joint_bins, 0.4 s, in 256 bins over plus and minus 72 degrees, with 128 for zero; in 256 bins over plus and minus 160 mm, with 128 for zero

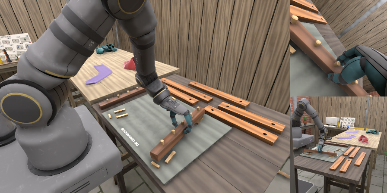R joints 31 41 42 125 89 -74 -29, 414 -87 43, 1 -22 -98, 24 -95 22, 26, tips 14 20 105, 17 59 105, 3 59 105. Torso joints 533. Base. Camera 81 -361 419, 49 72 -50, 80 -59 -6

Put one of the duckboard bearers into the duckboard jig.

127 130 126 128 124 129 134 34 128 128 128 128 128 128 128 128 128 128 128 128 128
